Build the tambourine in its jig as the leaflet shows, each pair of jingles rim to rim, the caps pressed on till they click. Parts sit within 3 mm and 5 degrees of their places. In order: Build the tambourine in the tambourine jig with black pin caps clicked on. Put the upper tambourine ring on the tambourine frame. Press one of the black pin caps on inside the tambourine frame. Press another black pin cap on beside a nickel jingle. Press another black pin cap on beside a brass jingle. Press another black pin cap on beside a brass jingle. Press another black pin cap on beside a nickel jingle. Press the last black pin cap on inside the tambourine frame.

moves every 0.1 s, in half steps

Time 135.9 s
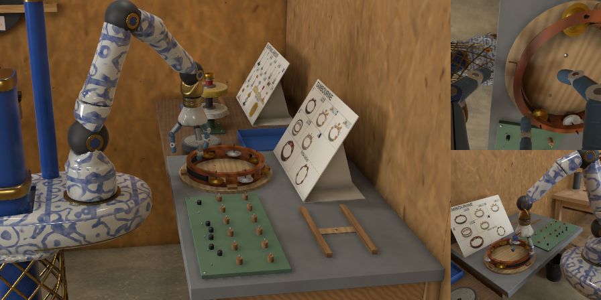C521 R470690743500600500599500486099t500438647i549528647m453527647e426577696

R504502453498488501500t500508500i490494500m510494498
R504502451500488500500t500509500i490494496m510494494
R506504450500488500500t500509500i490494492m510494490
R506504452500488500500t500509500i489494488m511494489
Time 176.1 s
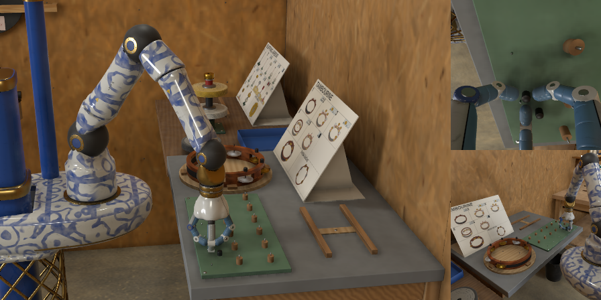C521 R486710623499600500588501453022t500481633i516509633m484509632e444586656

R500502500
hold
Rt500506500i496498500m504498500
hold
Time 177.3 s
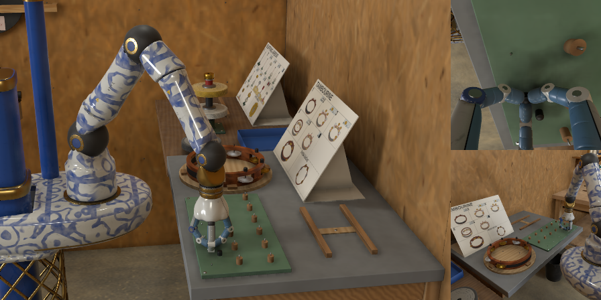C521 R486710623500600500588500453008t500489632i511506632m489506632e444586656

R500498500
R500494500
R500484500
R500470500
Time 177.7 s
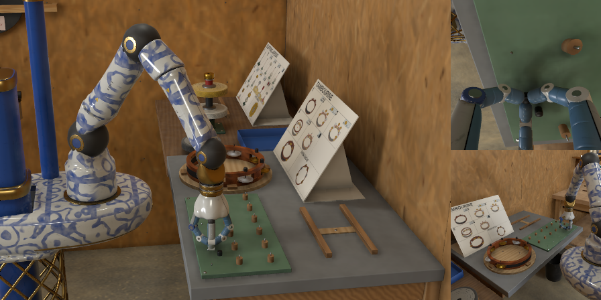C521 R486708623500600500588500453008t500489632i510506632m489506632e443586657

R501458504
R501450510
R503452530
R505460559
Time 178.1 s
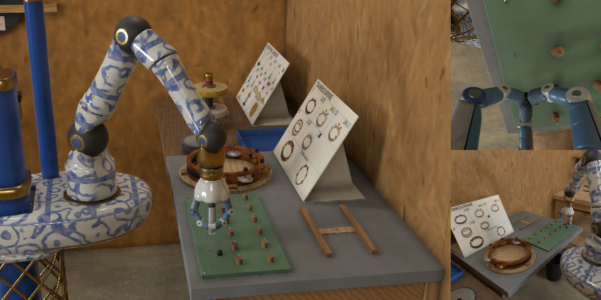C521 R487698628500600500588500453008t500489632i510506632m489506632e438581661

R509470585
R513478603
R512482609
R513482611502500499500
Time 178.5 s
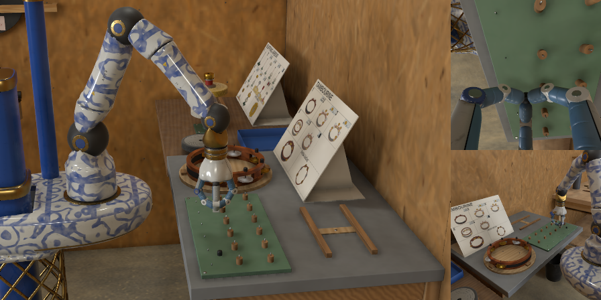C521 R489694646500600499588500453008t500489632i510505632m489506632e433578670

R511482612
R511484612
R511488612
R514490613
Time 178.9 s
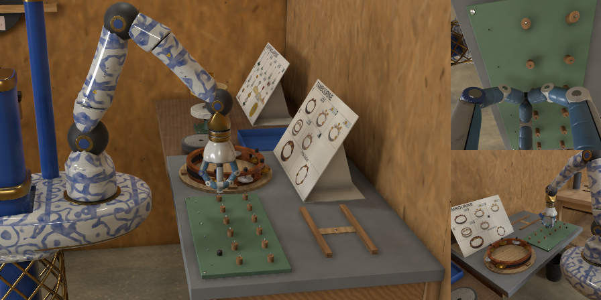C521 R491690672500600500588500453008t500489632i510505632m489506632e429576677

R514490613
R512490614
R512490614
R514492613
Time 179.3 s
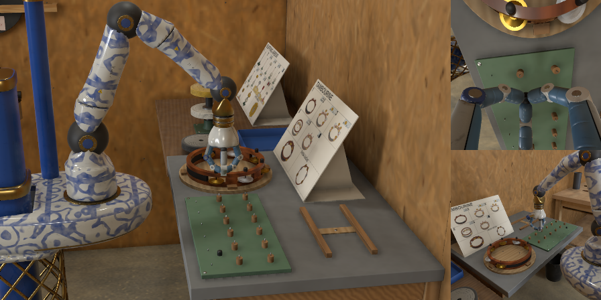C521 R493688693500600499588500453008t500489632i510505632m489506632e430576684

R514494613e520510523
R511496612
R512498614
R512500614
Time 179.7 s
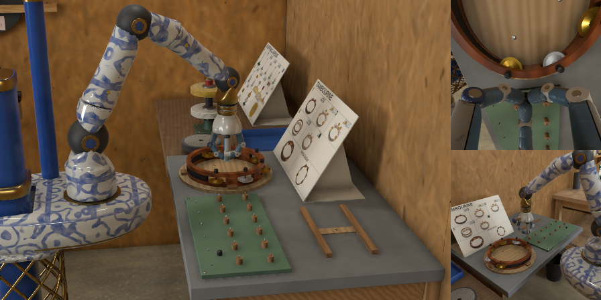C521 R496688720500600499588500453007t500489632i510505632m489506632e435579690

R513500611
R511500612
R512502614
R514506613
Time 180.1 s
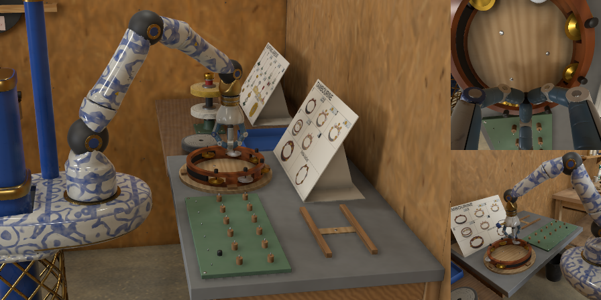C521 R498688741499600499588500453007t500489632i510505632m489506632e441584700

R514508613
R512508614
R511508612
R511508605
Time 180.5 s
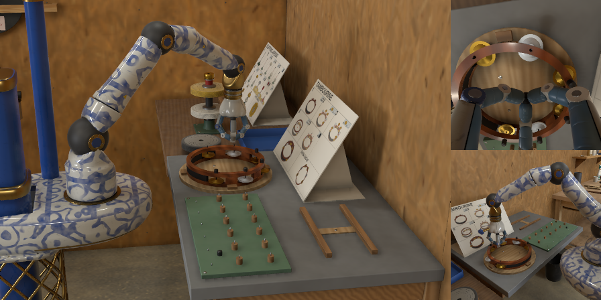C521 R501690767499600499588500453007t500489632i510505632m489506632e448594713

R510506587
R507504563
R505502536m506495495
hold
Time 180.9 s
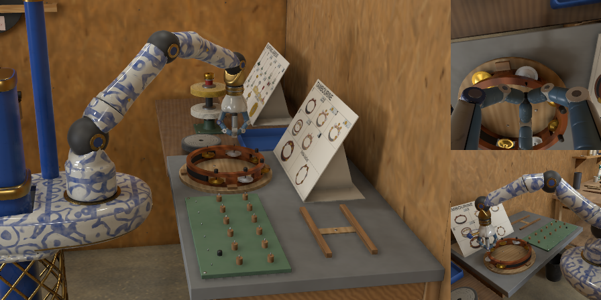C521 R502691779500600499588500453007t500489632i510505632m489506632e450602722

hold
hold
R500500500
R500506500
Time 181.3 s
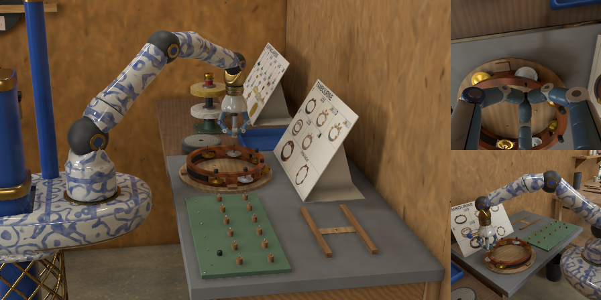C521 R502691779500600500588500453007t500489632i510505632m489505631e450602722

R500516500
R500524500
R500526500
R500522500
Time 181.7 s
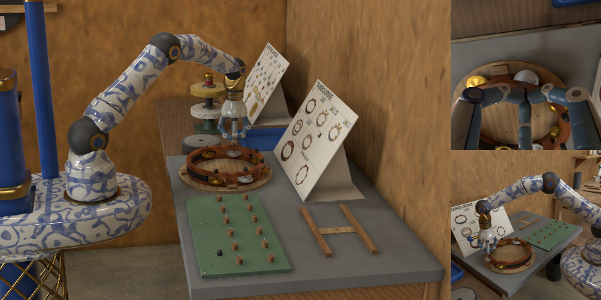C521 R502696779500600500588500453007t500489632i510505632m489505631e451604723

R500518500
R502516499
R502516499
R500514500
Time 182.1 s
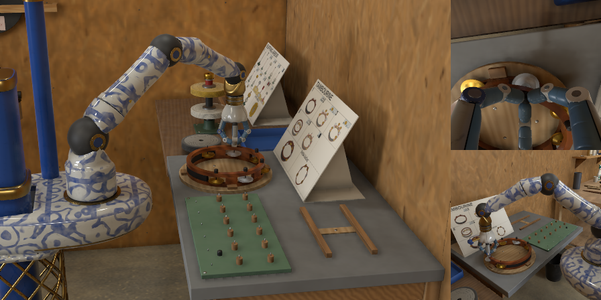C521 R503699779500600500588500453007t500488632i510505632m489505631e452605724

R500514500
R500514500t500504498i495497497m506497496
R500512500500500500500
hold
hold
